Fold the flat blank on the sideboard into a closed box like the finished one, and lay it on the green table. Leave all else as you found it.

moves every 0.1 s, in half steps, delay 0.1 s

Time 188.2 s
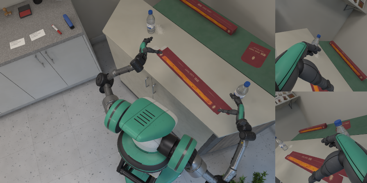C565 R598806369435540565566486574096t515488623i521606624m504606625r487607622l472604602e583840258 L501776454578544545547506412096t515512623i521394624m504394625r487393622l472396602e415817419

hold
R498492499 L498492499e512506500
R499478497e497492508 L499478497e530510497
R499460497501500498500e495478511 L499460497501500498500e542502493
R499448497e496464510 L500446496e549492490
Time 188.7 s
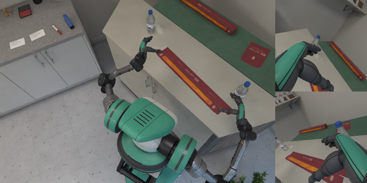C565 R598803369435540565566486574096t515488623i521606624m504606625r487607622l472604602e583840258 L501773454578544544547505412096t515512623i521394624m504394625r487393622l472396602e418818419

R499442497e501452506 L499442497502500501500e551484489
R498448499e501452503 L501448498e545482488
R502454501e500454500 L502456501e540482485
R501460503e497456501 L501460503e537482483
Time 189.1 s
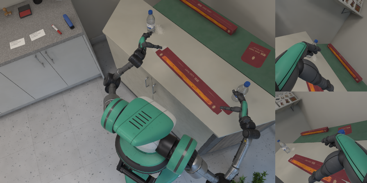C565 R598790368435540565565486574096t515488623i521606624m504606625r487607622l472604602e583828260 L501761454578543545547506412096t515512623i521394624m504394625r487393622l472396602e430814416

R502462501e496458500 L501462503e540486480
R502472501499500502500e492462497 L502470501e542492474
R502486501e492476497 L503488502e542506474
Le529512483
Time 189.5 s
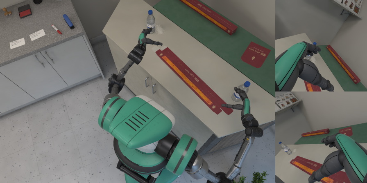C565 R598785369435540564565486574096t515488623i521606624m504606625r487607622l472604602e582822260 L501755454578543545547506412096t515512623i521394624m504394625r487393622l472396602e436812412

hold
hold
hold
hold
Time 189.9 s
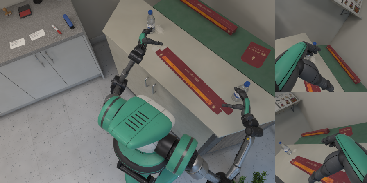C565 R598785369435540564565487574096t515488623i521606624m504606625r487607622l472604602e582821260 L501755455578544545547506412096t515512623i521394624m504394625r487393622l472396602e440814410

R498498499 B498503498
B494509492
B490518486
B486525480
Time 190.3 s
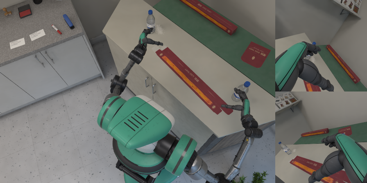C565 R598785367436540565567487573096t515488623i521606624m504606625r487607622l472604602e579821259 L502755454579544544546506411096t515512623i521394624m504394625r487393622l472396602e439814410

L487498502498500499500 B482532475
B479538470
L497498498 B477543466
B475545464
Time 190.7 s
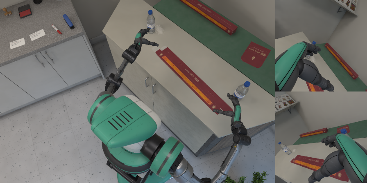C565 R585785359441540570572487568096t515488623i521606624m504606625r487607622l472604602e561821253 L495755453582544537539505408096t515512623i521394624m504394625r487393622l472396602e432814414

B475546464
B475545464
B476543465
B478539469
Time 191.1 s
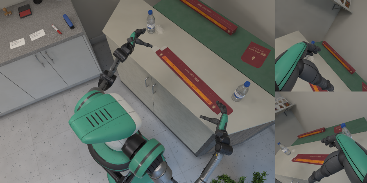C565 R565785349450540576579486559096t515488623i521606624m504606625r487607622l472604602e527821245 L487755453586544528528505404096t515512623i521394624m504394625r487393622l472396602e419814422

B481535473
B484528478
B488520484
B493512491
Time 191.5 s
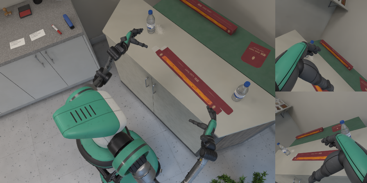C565 R553784345455541579583486554096t515488623i521606624m504606625r487607622l472604602e509821243 L482755453587544522522505403096t515512623i521394624m504394625r487393622l472396602e413814426

hold
hold
hold
hold
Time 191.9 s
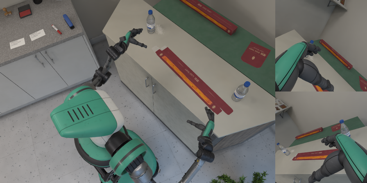C565 R553785344455540580583487554096t515488623i521606624m504606625r487607622l472604602e507821243 L483755453587544521521505402096t515512623i521394624m504394625r487393622l472396602e412814427

hold
hold
Rt500498499i500503498m500501499
Rt500491496i500511495m500507497r500504498l500501499
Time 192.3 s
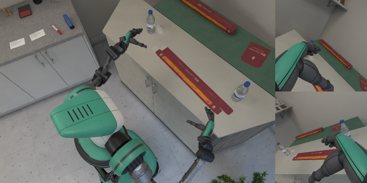C565 R553785344455540580583486554096t515487623i521606624m504606625r487607622l472604602e507821243 L482755453587544522521505402096t515512623i521394624m504394625r487393622l472396602e412814427

Rt498484491i500518489m500511493r500511493l499507495
Rt499482487i500522484m500519487r500515490l499511492
Rt502485487i500511490m500513489r500515489l498518484
Rt501491492i500508493m500510492
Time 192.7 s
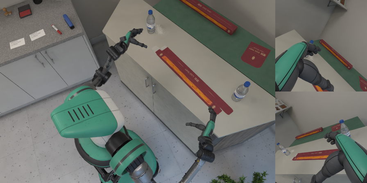C565 R553785344455540580583487554096t514470612i521625612m504622615r487620613l471612597e507821243 L483755453587544522521505402096t515512623i521394624m504394625r487393622l472396602e412814427

Rt500496496i500503496m500506495r500508493l499508492
Rr500506495
Rt500501501i500497503m500499502r500499501l501498502 L502500501t500499500i500501500m500502500r500502500l500501501
R507498500507502507500t500507506i500491508m500492507r500491508l501495505 L508508510502506508500t500493501i500507501m500507500r500507500l500505503
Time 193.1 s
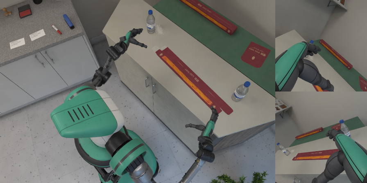C565 R553785344455540580583487554096t515464607i521629608m504629609r487629606l471621588e507821243 L483755453587544522522505402096t515512623i521395624m504394625r487394622l472396602e412814427

R516496501516504517500t500512510i500489510m500488510r500489509 L519520523503512518500t500489501i500512501m500512500r500512500l500508504
R535496501528506531500t500512509i500494504m500494504r500495504l501496504 L534542547508524533500t500485501i500514501m500512500r500512500l501508504
R552494499540510546500i500494504m500494504r500495503l500497503 L549564566509538546500t500487500i500512500m500512500r500512500l501508504
R568500497550512557500t500501501i500496502m500498501r500497502l500497503 L553584578512548550500t500488500i500511500m500512500r500512500l500508503
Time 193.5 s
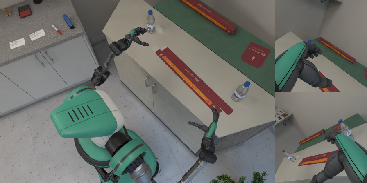C565 R559783344453515587587495548096t515477617i521618616m504619617r487619614l472615594e505826248 L489764461578561510503513401071t515496624i521411626m504409625r488409622l473406607e409812429

R574506494554514562500t500492495i500499501m500499501r500499501l500499501 L551594581515554544500t500487500i500511500m500512500r500512500l500509502
R575514493553514566500t500498499i500499501m500499501r500499501l500499501 L547604579518558535500t500487500i500512500m500512500r500512500l500512501
R576520491552514568500t500502501 L543608571520558524500t500490500i500512500m500512500r500512500l500512500
R574526492550510567500t500504502 L538614564525552513500t500491500i500513500m500512500r500512500l500511500
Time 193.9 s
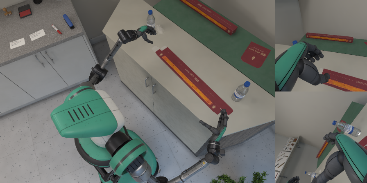C565 R575783343466463586588519543096t515475616i521616618m504617619r487617616l472614595e501835258 L499785476559580491460519410041t515481624i521426626m504425625r488424622l473421609e405811430

R571532495549508568500t500503501 L536618560528548504500t500491500i500513500m500512500r500512500l500511500
R568536500548506570500t500499499 L532622558533540497500t500491500i500513500m500512500r500512500l500511500
R564538502548504570500t501501501 L526622556535532493500t500490500i500507500m500508500r500505500l500511500
R559536508546500571500 L519620557535522493500t500491500i500504500m500506500r500506500l500506500
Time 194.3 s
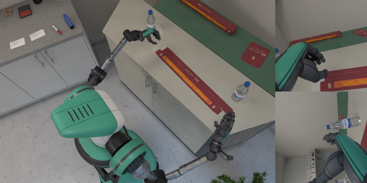C565 R589787342492429570577541549096t515477617i521615619m504617619r487617616l472614596e498839266 L505806486555583491437534430018t515472625i521440626m504438626r488438622l472433609e404814429

R553532514546496571500t500501501 L514614558536516494500t500496500l500505500
R546526517545492572500 L506608558539510498500i500502499
R540520523543488571500 L501600555537504502500t500498500i500501500
R534512526543486571500 L497578543530500505500
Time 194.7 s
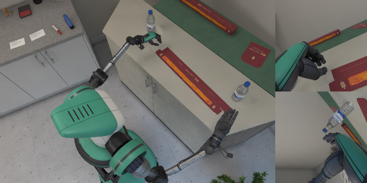C565 R602793345535417543545555571096t515478618i521615619m504617619r487617616l472614596e500840270 L508831500557582507431552450008t515466625i521443625m504442626r488442622l472439609e407818426

R529506530543484571500 L495554530521498504500
R521500530541484570500 L497528517512498503500
R517498529540484572500
R515502526541486575500
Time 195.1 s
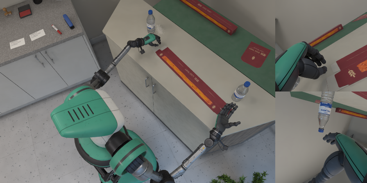C565 R609795351570433526510545589096t515478618i521615619m504617619r487617616l472614596e510830261 L508839504555582516430555455006t515464625i521443626m504442626r488442622l472440609e408819425

R516506517541490575500
R519512507541498575500
R525516497542506573500
R531520488543514571500
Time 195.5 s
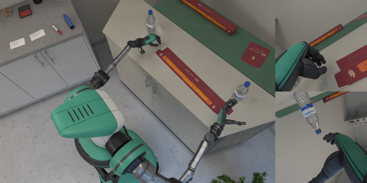C565 R613799352593467515491520598096t515478618i521615619m504617619r487617616l472614596e519817254 L508839504555582516430555455006t515464625i521443626m504442626r488442622l472440609e408819425

R536524480545520568500
R538528477544526565500
R541534476545530563500
R538538481546536562500
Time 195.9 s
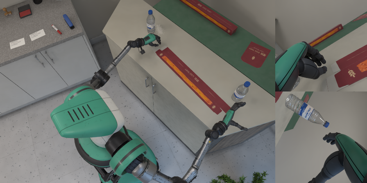C565 R622807347598518494509483598096t515478618i521615619m504617619r487617616l472613596e524811257 L508839504555582516430555455006t515464625i521443626m504442626r488442622l472440609e408819425

R535544489547538560500
R526554504546540559500
R516560519542540561500
R499566544538536564500
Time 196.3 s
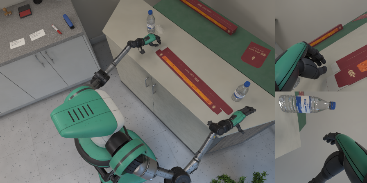C565 R627819346577562482547466582096t515478618i521615619m504617619r487617616l472613596e526817272 L508839504555582516430555455006t515464625i521443626m504442626r488442622l472440609e408819425

R482568564537532565500
R459566585533528565500
R443556599525520562500
R429544607518512558500
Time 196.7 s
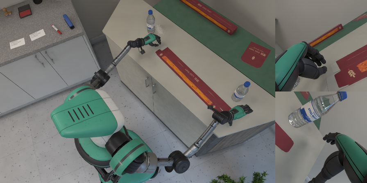C565 R619833363537592488575478563096t515478618i521615619m504617619r487617616l472613596e527818294 L508839504555582516430555455006t515464625i521443626m504442626r488442622l472440609e408819425

R421534604512508552500
R417524596508504547500
R416516589507500542500
R431508570503500533500
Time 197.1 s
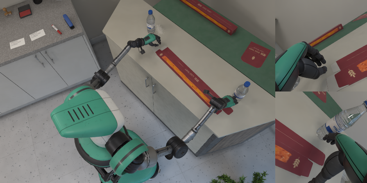C565 R601839383503600494581501559096t515478618i521615619m504617619r487617616l472613596e525813311 L508839504555582516430555454006t515464625i521443626m504442626r488442622l472440609e408819425

R449504548501498522500
R474500524501500510500
R490500508502500504500
hold
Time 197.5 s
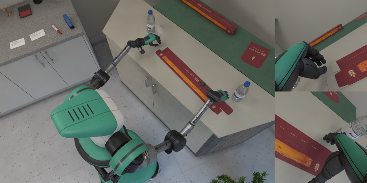C565 R594840390493600495580509559096t515478618i521615619m504617619r487617616l472613596e524811316 L508839504555582516430555455006t515464625i521443626m504442626r488442622l472440609e408819425

hold
hold
hold
R502512501 L497512501
R504526500 L497524501
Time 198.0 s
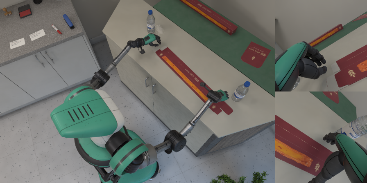C565 R594841390493600495580508559096t515478618i521615619m504617619r487617616l472613596e524811316 L508839504555582516430555455006t515464625i521443626m504442626r488442622l472440609e408819425

R503538502 L496538502
R503540502 L498540503
R495532497 L497536501
R486516489500502500500 L498524499
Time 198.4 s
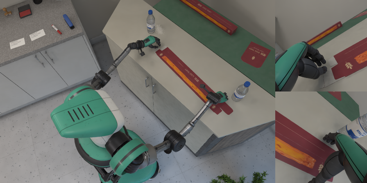C565 R595848390493600495580509559096t515478618i521615619m504617619r487617616l472613596e522813316 L507847505555582516430555455006t515464625i521443626m504442626r488442622l472440609e410820423

R468504475500506500500 L498514499
R452504463497510501500 L500512500
R434504454497514501500m500497501 Lt499504501
R421502449499518502500
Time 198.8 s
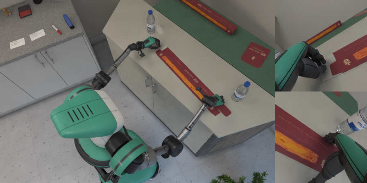C565 R585849384494600496584508554096t515478618i521615619m504619619r487617616l472613596e518823308 L507848505555582516430556455001t516459623i521443626m504442626r488442622l472440609e411820423

R412502448499520502500 Lt498507502
R408500450496522502500m500497501 Lt498508502
R406500454496522502500m500497501 Lt498509502
R404500457498520503500 Lt498510502
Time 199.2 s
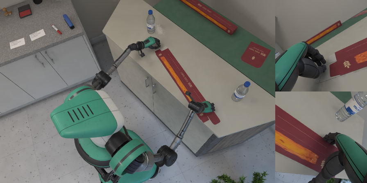C565 R567849373493600497591507541096t515478618i521615619m504616619r487617616l472613596e509835297 L507848505555582516430556455002t516459623i521443626m504442626r488442622l472440609e411820423

R403502463498520503500 Lt498511502
R403502466496520502500 Lt498511502
R405500471496520502500 Lt498511503
R410500475498518503500 Lt498511503
